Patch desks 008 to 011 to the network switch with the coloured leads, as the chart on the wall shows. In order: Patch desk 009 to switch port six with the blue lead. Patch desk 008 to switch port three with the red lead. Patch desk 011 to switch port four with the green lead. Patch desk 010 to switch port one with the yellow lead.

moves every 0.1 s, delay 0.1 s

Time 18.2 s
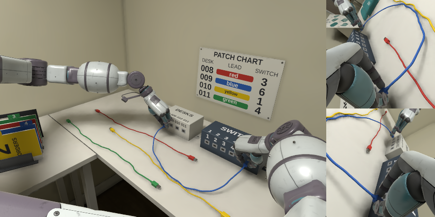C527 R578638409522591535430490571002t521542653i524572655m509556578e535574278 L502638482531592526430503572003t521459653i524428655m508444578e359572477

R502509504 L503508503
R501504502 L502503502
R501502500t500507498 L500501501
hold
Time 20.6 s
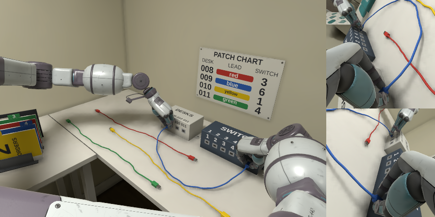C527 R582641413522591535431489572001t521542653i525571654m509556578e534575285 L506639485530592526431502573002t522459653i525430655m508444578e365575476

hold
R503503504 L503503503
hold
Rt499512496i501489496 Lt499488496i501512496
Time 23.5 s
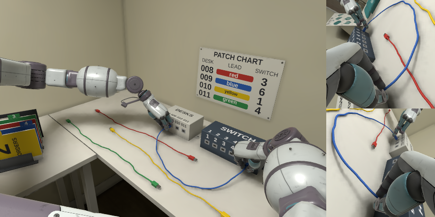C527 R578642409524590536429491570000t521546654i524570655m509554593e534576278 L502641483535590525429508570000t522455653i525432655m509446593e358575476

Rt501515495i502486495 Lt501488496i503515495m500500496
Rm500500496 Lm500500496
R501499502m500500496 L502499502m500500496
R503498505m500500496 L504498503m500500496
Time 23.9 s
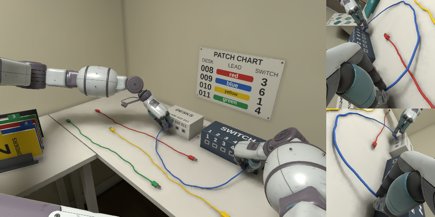C527 R578642409524590536429491570000t522547653i524569655m509554588e534576278 L503641483535590525429508570000t522455653i526434655m509446587e358575476

R507497509m500500496 L507498507i501514495m500500496
R511498512 L511499512500500499500m500500496
R514500515m500500496 L514501515t500487496m500500496
R515502516 L514502517m500500497
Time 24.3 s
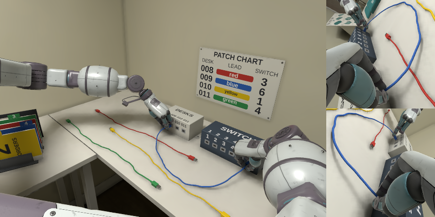C527 R579641411523591536429491570000t526547653i524569655m509554583e534575283 L504640484535590524429508570000t524455653i525434655m509446582e361576476

Rm500501497 Lt497490497i501511496m500499498
R509501509 L507503512501499499500t496495499i501506498m500499500e502497501
R504501504 L502503506m500500503
R500501499m500501498 L497503502
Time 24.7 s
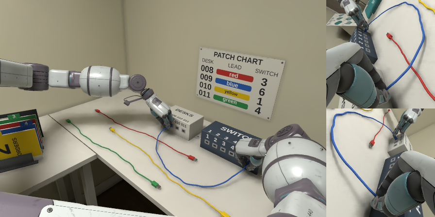C527 R580641411523591535428491569000t527547653i525569655m509555580e534575283 L505639484535591524429508570000t526455653i526434655m509445580e361575476

R500501499 L497503501m500500504
R500501500
L499502502
hold
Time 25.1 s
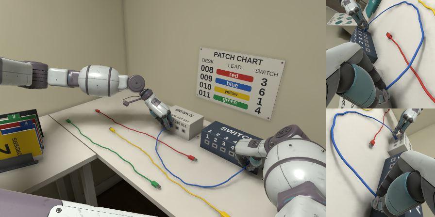C527 R580641411524590536429491570000t526547653i524569655m509556578e534576281 L504640484535590525429508570000t525454653i526433656m509445584e360575476

Lm500501501
Rt497509497i502492497m500500502 Lt498498499i500504499m500501503
Rt496498499i500502499m500499509 Lt497504500i498495500m500500506
Rt496491500i499508500m500500509 Lt497507500i498489500m500500507
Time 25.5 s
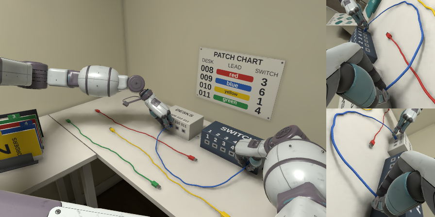C527 R580642411524590536429491570000t525547653i525570655m509556579e534576281 L504640484535590525429508570000t524455653i525432656m509446587e359575476

Rt496490500i499509500m500499511 Lt497508500i498488499
Rt497491500 Lt499505500i499490499
Rt499496500i500503500 Li500497499
Rt500499500m500500502 L500499500
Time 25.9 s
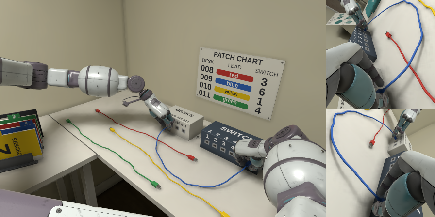C527 R580642411524590536429491570009t521537653i524579655m509554592e534576281 L504640485535590525429508570009t521462653i523420655m509446593e359575476

Rt500501500 Li500501500
R500499499
R500499499 L499498500
R499496499 L499495500
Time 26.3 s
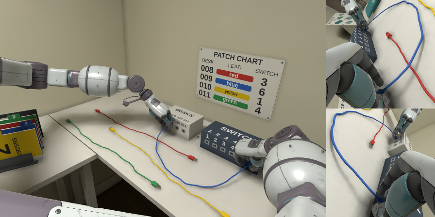C527 R580641411524590536429491570009t521537653i524579655m509554593e534576281 L504640485535590525429508570009t521463653i523421655m509446593e359575476

R499491498 L498491499
R498484497e505489493 L498485497
R497479496 L497479497
R497481497 L497481497
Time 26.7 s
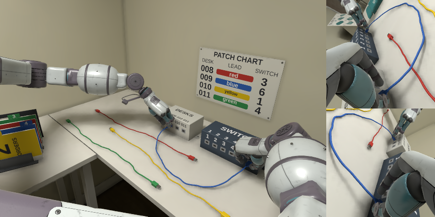C527 R579637410524590536429491570009t521537653i524579655m509554593e536572278 L503635484535590525429508570009t521463653i523421655m509446593e357572477

R498487498 L498487498
R499495499 L499495499
hold
hold
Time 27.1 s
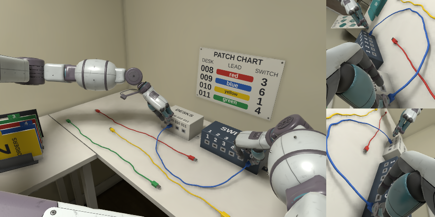C527 R578632409524590536429491570009t521537653i524579655m509554593e536571276 L502630483535590525429508570009t521463653i523421655m509446593e356570477

hold
R498498501500502500500t500497500i499502500 L496498502500498500500t500503500i500498500
R495497503500504500500i499503500 L491498505500496500500i499497500
R491495505500507500500 L482497510500492500500
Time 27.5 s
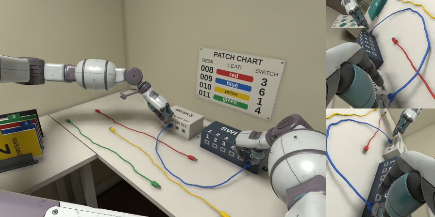C527 R578632410524590535430491571011t521536653i523580655m509554593e536570276 L501630484535590525428508569011t521464653i523420655m509446593e355569477

R487494506499510500500 L474496515500488500500
R484492509499513499500 L467493519500486500500
R481491510500515499500e506481492 L463493522500484501500
R479492510500516500500 L461494523500483501500
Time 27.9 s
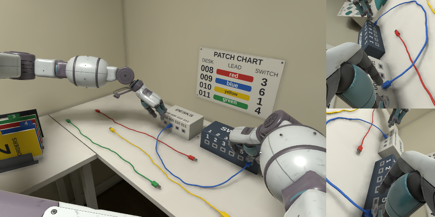C527 R572629413530591530443493582013t521535653i523582655m509554593e538565273 L490628491529590531417508554013t521466653i523418655m509446593e342560477

R480493511500517500500 L461495522500482500500
R479496511500517500500 L461496523500482500500
R478497512500517500500 L462498523500483501500
R478498512500516500500 L462499523500483501500
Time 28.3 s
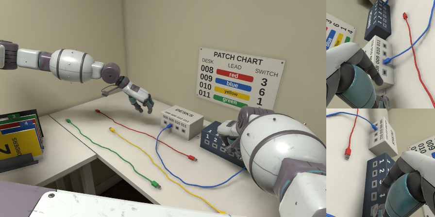C527 R564627417537591521465493593013t521535653i523582655m509554593e540559274 L473626502519591537405508531013t521466653i523418655m509446593e329548476

R479499512500516500500 L461500523500482501500
R480500512500517500500e497511514 L461499524500482500500
R480499513500517500500e495513518 L461499524500482500500
R479499513500517500500e494515520 L461500524500482501500
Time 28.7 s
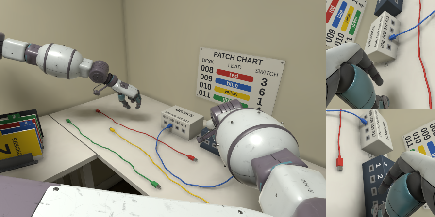C527 R555626422540591511488493599013t521535653i523582655m509554593e538563280 L456626512509591541400507505013t521466653i523418655m509446593e320536473

R479499512500517499500e493515522 L461500524500482501500
R479501512499517499500 L461501523500482501500
R480500513499517500500 L461500524501482501500
R480502512499517500500 L461501524501483501500
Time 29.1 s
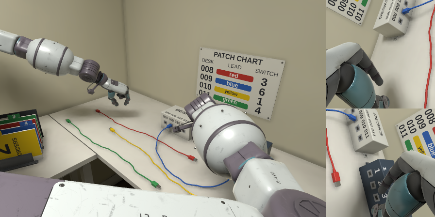C527 R547626427542591500513494599013t521535653i523582655m509554593e535569290 L439626523497591542403506479013t521466653i523418655m509446593e315527470

R481505511499517499500 L462503524500483501500
R482507511500517499500 L463505524500482501500e492494495
R482511511499517499500 L462509523500482501500
R483513510499516499500 L464512523500482501500
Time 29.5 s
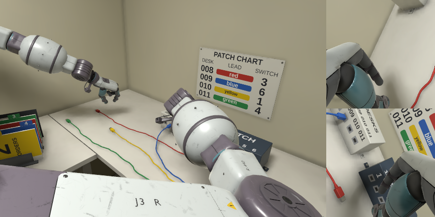C527 R539628432540591490538494592013t521535653i523582655m509554593e530576303 L422628534486591539411506454013t521466653i523418655m509446593e311523468

R484514510499516500500e485510531 L464514522500483501500
R486514508499514500500 L468513520501485501500
R489509508499511499500 L473511517501487501500
R492507505499508500500 L481508512500491501500
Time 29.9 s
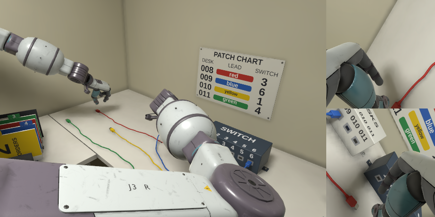C527 R532633436537591480557495582013t521535653i523582655m509554593e525580314 L407633543476591535424505435013t521466653i523418655m509446593e311523468

R495505503500506500500 L489504507500494500500
L495502503
hold
hold
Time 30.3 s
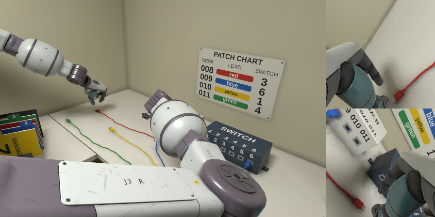C527 R530635437536591478563495578013t521535653i523582655m509554593e523581316 L403635546474591532430505429013t521466653i523418655m509446593e311523468

hold
R499505500 L500505501
R498511501 L499510501500499501500
R498519501 L499517501
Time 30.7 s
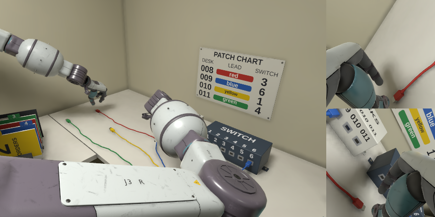C527 R530636437536591478562495578013t521535653i523582655m509554593e522582317 L403636546473591533430505429013t521466653i523418655m509446593e312525469

R498523502 L500521502501499500500
R498525501500499500500e495508501 L499523502
R498522501e496506501 L499520501
R500516500e497505501 L500515500
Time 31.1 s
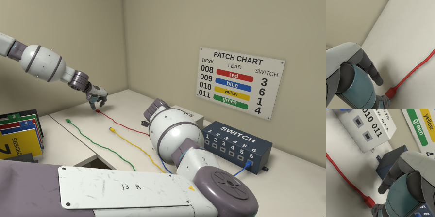C527 R529646437536591477562495578013t521535653i523582655m509554593e520586317 L402645547473590533431505428013t521466653i523418655m509446593e314530470

R499513500500500500500 L499512499
R500507500 L500507499
R500504500 L500504500
hold
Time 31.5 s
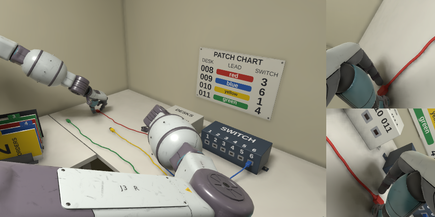C527 R529650437536590477562495578013t521534653i523582655m509554593e519587317 L402649546473590533431505428013t521466653i523418655m509446593e315532471

hold
Rt502499500
hold
Rt502501501i500499500 Lt501498500i500501500
Rt501504501i500495500 Lt501495500i501504500
hold
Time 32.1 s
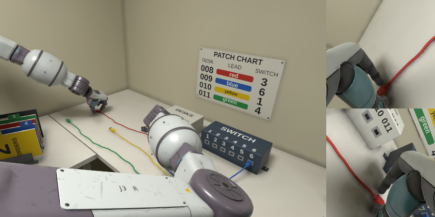C527 R529650437536591477562495578012t520535653i523581655m509554593e519587318 L402649546472590533431505428012t521465653i523419655m509446593e315532471

Rt502506500i501495500 Lt501495500i501504500
Rt502507499i501495500 L501502501t501495500i500504500
Rt502507499i501495500 Lt501495500i500504500
R502503500t502506500i500495500 Lt501495500i500504500
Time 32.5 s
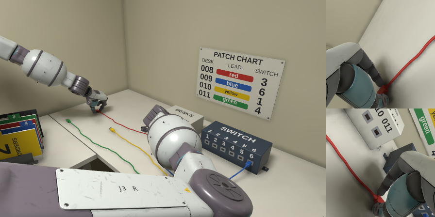C527 R529650437536591477562495578004t520540653i524575655m509554593e519587317 L402649546472590533431505428006t520461653i524424655m509446593e315532471

Rt502501500i500499500 Lt501494500i500504500
Rt502506498i501494498m500500498 Lt502498500i500501500
Rt503512496i502488496m500499496 Lt502493498i501506498m500500498
Rt503517495i503484494 Lt503487496i502512496m500501496
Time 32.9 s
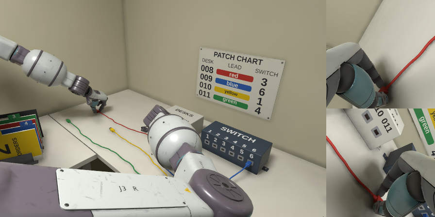C527 R529650437536590477562495578002t520541653i524573655m509554592e519587317 L402649546472590533431505428003t520459654i524426655m509446593e315532471

Rt503516495m500500496 Lt504483494i503515494
Rt503516495m500500496 Lm500500496
R500500499i502485495m500500496 L500498500t503483495i502515495m500500496
R500497499m500500496 L501494499m500500496
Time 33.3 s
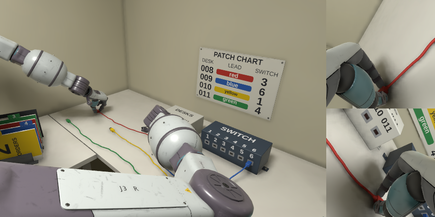C527 R529650437536590478562494578000t520543653i525572654m509554587e519588317 L402649546473590533431505428000t520457653i525427654m509446588e315532471

R501490499500498500500 L504484498500502500500t503486496i502513496m500500496
R501482499500496500500t503511497i502489497m500500496 L506475496500505500500t503491498i501508498m500500496
R501475498500492500500t503507498i501494498m500500496 L510465493500509500500t503493498i501507498m500500496
R501471498500489500500e515482488 L514458490499513500500m500500496
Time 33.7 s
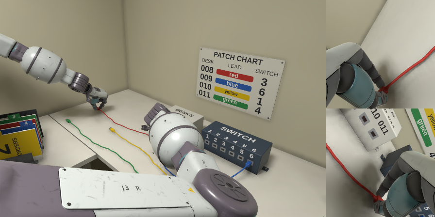C527 R529645437537590479558495581000t520542653i524572655m509554582e522584315 L404642545474590534427505432000t520457653i524427655m509446583e312525469

R503469498500486500500i501492497m500501498e517478485 L518454487499516500500t502492498i501508498m500499497
R503468497499484501500t502508498i501492498m500502498e517478482 L521455485499518500500t502490497i501510497
R504467497499483501500e517478480 L526459483500518500500t503488497i502511497m500498499
R504468497500483501500t502510497i501491497e516478480 L530464480500518499500t503486496i502513496
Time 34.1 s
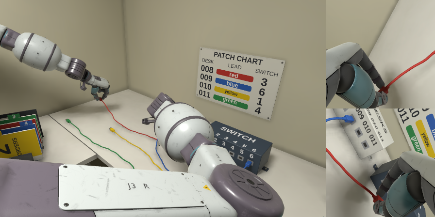C527 R531631436541590487540495592002t520542653i524572655m509556579e529575307 L412622540483590540413505451001t520457653i524427655m509445579e308515465

R504469496500483501500t502511497i502489496e515478479 L534470477499518499500t503485495i502514495
R505468495500483501500t502513497i502487496e515477478 L538474475499519500500t503483495i503516495
R507468492500483501500t502515496i502486496e514477476 L540477474499519500500
R508469490500483501500t503516495i502485495e513477475 L540477474499518500500
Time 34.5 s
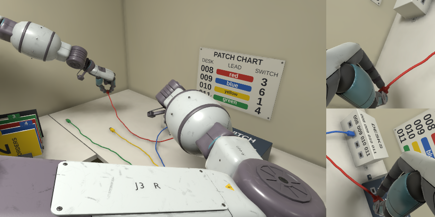C527 R532618435543590498515495599001t520542653i524572655m509556579e535565298 L428610529494590543403505476001t520457653i525427655m509444579e310511465

R509469488500483501500e512475474 L540477473499518499500i502516494
R508472487500483501500 L539482470499518500500e507514507
R509476485500483501500 L538488469500518500500
R510483484500483501500 L537494467499518499500
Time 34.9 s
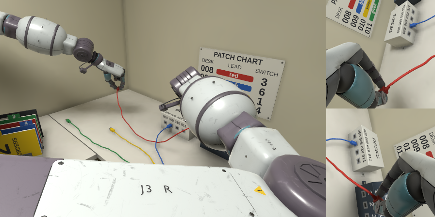C527 R536605430542590509490495599001t520543653i524572655m509556578e540556287 L445601517505590543400504503001t519457653i525428655m509444579e313516468

R512492482500483501500 L536502464499519499500
R512502481499483501500 L536507461499519500500
R514513483499483501500 L535509460500518500500
R516519489500483501500 L535509462500518500500
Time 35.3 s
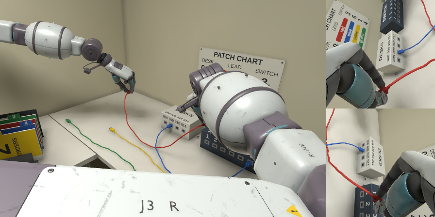C527 R539602424539590517469495595001t520543653i524572655m509556578e541552278 L458601502515591540404505527001t519457653i525428655m509444579e317527472

R517523497500483501500 L535513468499518500500t504486496i501513496
R518525505500483501500 L536518476499518500500t504488496i501511496
R518525511500483501500 L538523488500518500500t504486496i501513496
R519525512500483500500e495517519 L538528497500517500500t504484495i502515494
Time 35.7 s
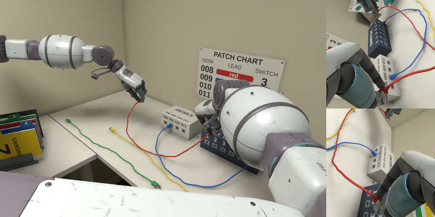C527 R547612423532591528443495582001t520542653i524572655m509556578e540558277 L475608487526590533416505554001t520457653i524427655m509444579e331556475

R517523511500485500500e494516520 L535529502499515499500
R515518509500488500500 L530526503500513499500
R509513506500491499500 L522519503501510500500t505483495
R505507503500494499500 L513511502501506500500
